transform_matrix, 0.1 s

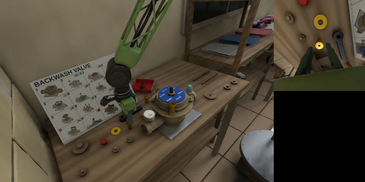R 1005 115 59, 0 0 -100, 48 -88 0, 40. Base. Camera 911 567 529, 7 -82 -57, -99 -1 -11
matrix: 0.875 0.484 -0.003 1.005 0.484 -0.875 0.001 0.115 -0.003 -0.002 -1.000 0.059; gripper: 0.040
base: 0.000 0.000 0.000

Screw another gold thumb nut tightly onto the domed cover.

matrix: 0.876 0.483 -0.003 1.004 0.483 -0.876 0.001 0.115 -0.003 -0.002 -1.000 0.051
